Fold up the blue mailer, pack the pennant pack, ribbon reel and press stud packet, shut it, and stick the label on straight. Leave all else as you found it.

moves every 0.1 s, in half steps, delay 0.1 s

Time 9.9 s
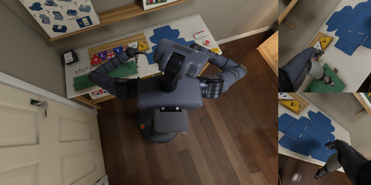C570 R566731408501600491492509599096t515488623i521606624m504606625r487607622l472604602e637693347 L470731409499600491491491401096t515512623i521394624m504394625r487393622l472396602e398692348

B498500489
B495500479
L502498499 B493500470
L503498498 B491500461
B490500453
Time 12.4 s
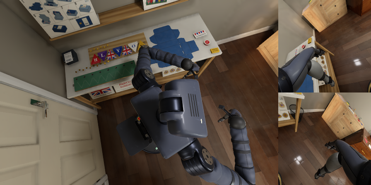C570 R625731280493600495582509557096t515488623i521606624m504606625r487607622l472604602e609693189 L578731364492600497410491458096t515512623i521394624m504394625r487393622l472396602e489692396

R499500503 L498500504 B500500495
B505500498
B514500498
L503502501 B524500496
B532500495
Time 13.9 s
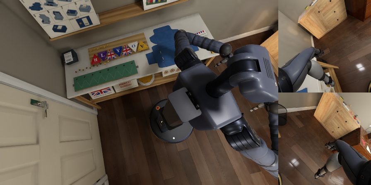C570 R685731299492600495587509549096t515488623i521606624m504606625r487607622l472604602e657693207 L645731386492600497406491466096t515512623i521394624m504394625r487393622l472396602e556692424

B562499489
R499498498502500499500 B557499489
R499498498 B551500492
B544500494
B536500494
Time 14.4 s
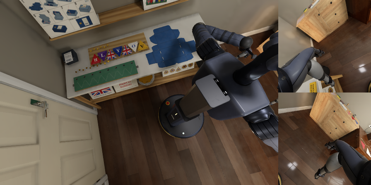C570 R714732307492600496588509546096t515488623i521606624m504606625r487607622l472604602e683693217 L677732396491600498405491469096t515512623i521394624m504394625r487393622l472396602e590692437

B528500495
B519500497
B509500498
B502500502
B499500509
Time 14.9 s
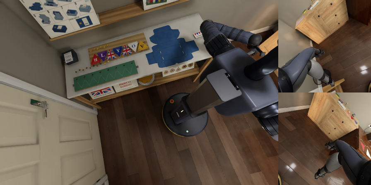C570 R724732309492600496589509545096t515488623i521606624m504606625r487607622l472604602e694693220 L689732399491600498405491471096t515512623i521394624m504394625r487393622l472396602e605692442

B498500517
B498500524
B498500530
L498500501 B497500537
R498500501 B496500543
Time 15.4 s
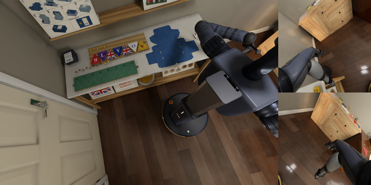C570 R723731319493600496585509552096t515488623i521606624m504606625r487607622l472604602e699693226 L680731405492600497407491464096t515512623i521394624m504394625r487393622l472396602e596692442

B496500549
L498500501 B496500555
R501500502 B495500561
B494500566
R498498501 L497498499 B494500570
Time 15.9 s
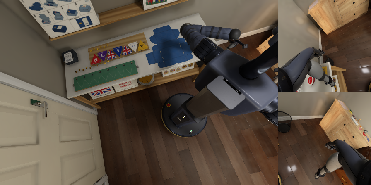C570 R717732343494600494573509568096t515488623i521606624m504606625r487607622l472604602e712693247 L657732419492600495417491445096t515512623i521394624m504394625r487393622l472396602e568692438

B494500573
B494499576
B493499580
B493499582
B493499583
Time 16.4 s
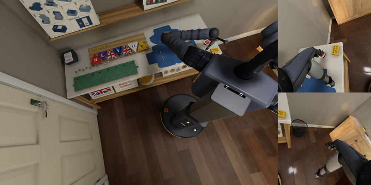C570 R699731374495600493550509586096t515488623i521606624m504606625r487607622l472604602e722693279 L620731429494600493436491424096t515512623i521394624m504394625r487393622l472396602e530692423

B493499583
L500500500 B493499583
B493499583
B493499582
B493499580
